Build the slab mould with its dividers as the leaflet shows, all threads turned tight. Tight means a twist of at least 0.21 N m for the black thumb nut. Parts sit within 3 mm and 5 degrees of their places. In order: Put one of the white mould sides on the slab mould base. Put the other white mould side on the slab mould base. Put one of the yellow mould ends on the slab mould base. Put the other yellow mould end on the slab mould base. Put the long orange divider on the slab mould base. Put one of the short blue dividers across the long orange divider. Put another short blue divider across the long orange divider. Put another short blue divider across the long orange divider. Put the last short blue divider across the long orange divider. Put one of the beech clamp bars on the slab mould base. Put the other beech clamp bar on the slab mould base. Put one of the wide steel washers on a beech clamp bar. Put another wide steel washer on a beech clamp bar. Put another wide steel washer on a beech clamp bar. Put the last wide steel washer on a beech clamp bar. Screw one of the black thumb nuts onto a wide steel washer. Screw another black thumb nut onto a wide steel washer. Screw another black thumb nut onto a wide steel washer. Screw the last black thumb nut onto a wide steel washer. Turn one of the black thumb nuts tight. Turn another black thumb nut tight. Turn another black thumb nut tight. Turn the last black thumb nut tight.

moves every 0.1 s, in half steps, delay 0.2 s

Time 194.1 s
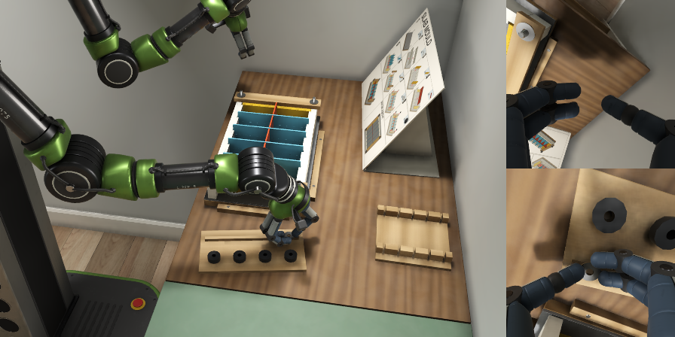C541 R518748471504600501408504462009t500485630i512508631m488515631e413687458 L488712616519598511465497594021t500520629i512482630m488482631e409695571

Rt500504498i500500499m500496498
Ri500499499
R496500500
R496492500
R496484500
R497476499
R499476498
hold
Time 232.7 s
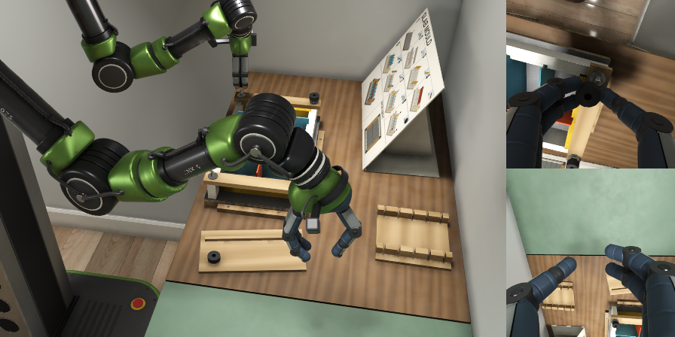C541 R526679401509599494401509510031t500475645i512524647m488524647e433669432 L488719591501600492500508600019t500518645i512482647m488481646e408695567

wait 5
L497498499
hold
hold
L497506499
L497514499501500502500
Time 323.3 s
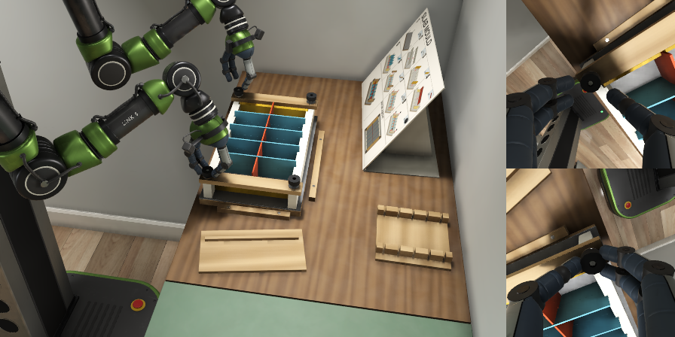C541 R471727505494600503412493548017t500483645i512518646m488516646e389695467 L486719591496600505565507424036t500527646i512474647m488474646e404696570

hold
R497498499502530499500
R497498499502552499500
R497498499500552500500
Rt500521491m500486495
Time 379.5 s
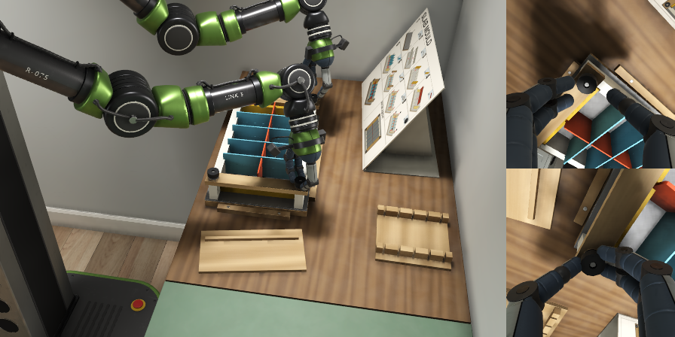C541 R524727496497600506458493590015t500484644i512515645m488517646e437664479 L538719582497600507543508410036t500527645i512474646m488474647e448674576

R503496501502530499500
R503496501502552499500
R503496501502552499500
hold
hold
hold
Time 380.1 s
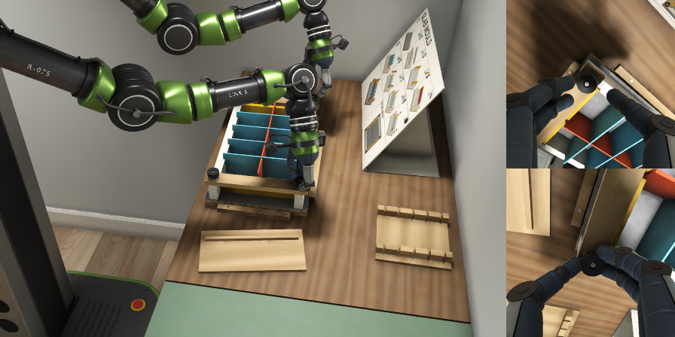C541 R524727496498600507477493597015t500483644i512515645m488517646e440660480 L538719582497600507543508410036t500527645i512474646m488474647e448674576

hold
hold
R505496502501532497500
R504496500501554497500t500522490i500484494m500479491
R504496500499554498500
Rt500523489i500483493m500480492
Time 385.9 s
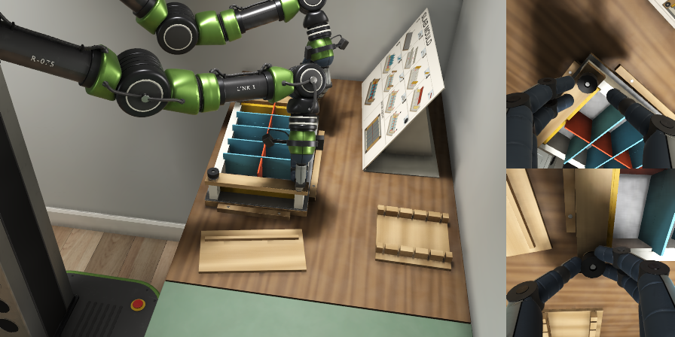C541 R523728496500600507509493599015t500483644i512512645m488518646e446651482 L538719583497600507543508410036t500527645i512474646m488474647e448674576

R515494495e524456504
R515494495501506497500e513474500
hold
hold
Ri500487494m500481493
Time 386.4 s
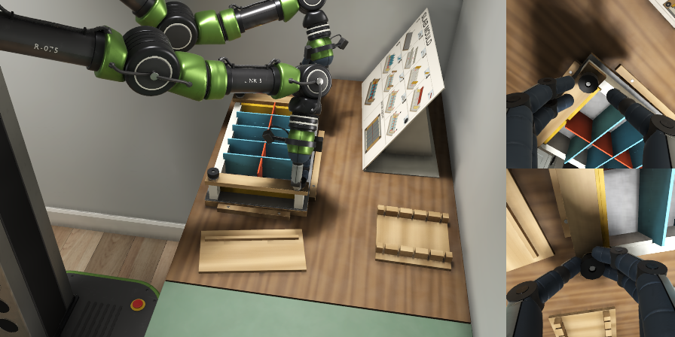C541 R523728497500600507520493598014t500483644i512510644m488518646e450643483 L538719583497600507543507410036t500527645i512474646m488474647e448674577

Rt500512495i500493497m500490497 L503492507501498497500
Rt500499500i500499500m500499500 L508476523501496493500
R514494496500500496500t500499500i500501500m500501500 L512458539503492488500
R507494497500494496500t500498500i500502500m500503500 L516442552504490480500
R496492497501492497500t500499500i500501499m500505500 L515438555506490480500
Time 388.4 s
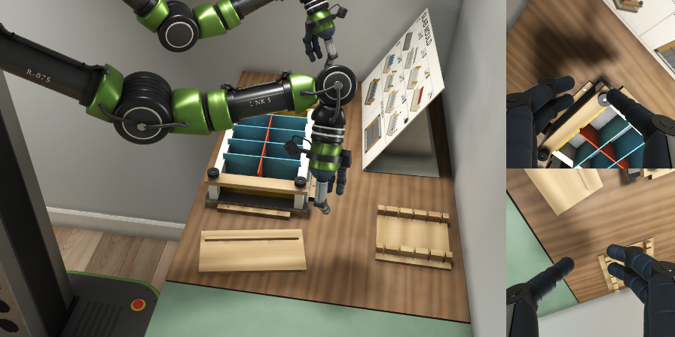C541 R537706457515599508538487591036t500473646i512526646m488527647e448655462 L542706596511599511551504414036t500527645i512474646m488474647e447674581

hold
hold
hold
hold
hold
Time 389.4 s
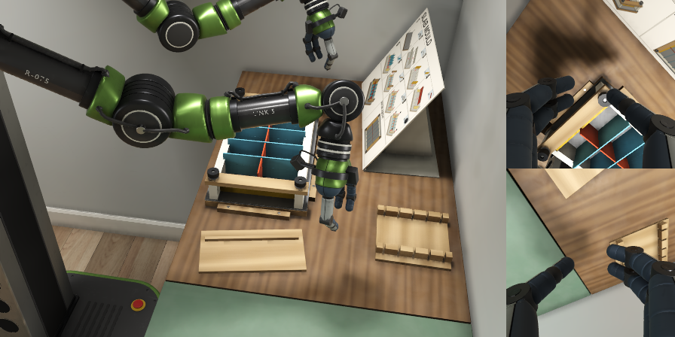C541 R539707449518598507543485589036t500473646i512526646m488527647e450653457 L542706596511599511551504414036t500527645i512474646m488474647e447674581

hold
hold
hold
hold
hold
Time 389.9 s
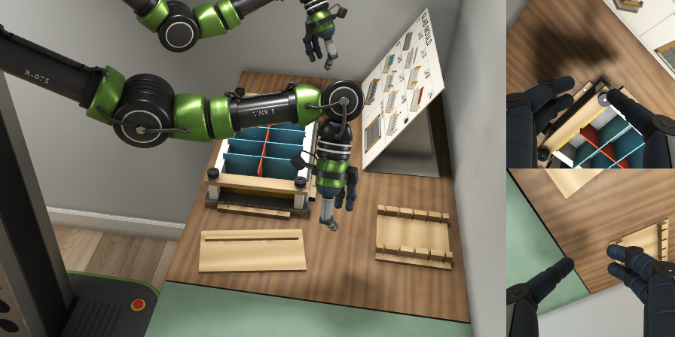C541 R539707449518598507543485589036t500473646i512526646m488527647e450653457 L542706596511599511551504414036t500527645i512474646m488474647e447674581

done
